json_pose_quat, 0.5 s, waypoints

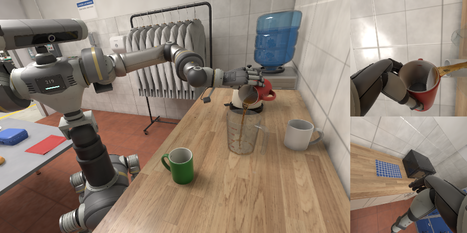R 432 14 500, 0 0 -100, 100 0 0, 81, tips 13 -10 103, 18 89 104, 3 90 105, -11 90 102, -24 88 86. L 483 688 239, -3 87 -49, -86 -27 -43, 63, tips 12 1 105, 17 -77 106, 3 -72 105, -10 -70 102, -23 -72 92. Camera 950 239 462, -85 26 -46, 35 93 -12
{"right": {"position": [0.432, 0.014, 0.500], "rotation": [0.000, -0.707, -0.707, 0.000], "gripper": 0.081, "thumb": [0.013, -0.010, 0.103], "index": [0.018, 0.089, 0.104], "middle": [0.003, 0.090, 0.105], "ring": [-0.011, 0.090, 0.102], "little": [-0.024, 0.088, 0.086]}, "left": {"position": [0.483, 0.688, 0.239], "rotation": [0.434, -0.752, 0.422, 0.261], "gripper": 0.063, "thumb": [0.012, 0.001, 0.105], "index": [0.017, -0.077, 0.106], "middle": [0.003, -0.072, 0.105], "ring": [-0.010, -0.070, 0.102], "little": [-0.023, -0.072, 0.092]}}

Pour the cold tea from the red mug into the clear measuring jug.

{"right": {"position": [0.432, 0.013, 0.500]}, "left": {"position": [0.490, 0.667, 0.239], "rotation": [0.509, -0.668, 0.401, 0.366], "gripper": 0.048, "thumb": [0.013, -0.035, 0.103], "index": [0.016, -0.052, 0.103], "middle": [0.004, -0.062, 0.104]}}
